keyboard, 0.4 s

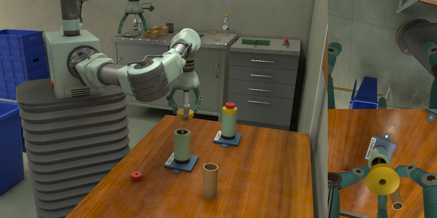R 69 435 1093, 0 100 0, 88 0 -48, 52, tips 0 -33 146, 29 17 146, -30 17 146. L -151 261 1788, 0 100 0, 37 0 -93, 142, tips 0 82 147, 71 -41 147, -71 -41 147. Base. Camera 635, 0 36 93, 100 1 0

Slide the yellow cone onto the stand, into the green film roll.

R> a1 f3 x15
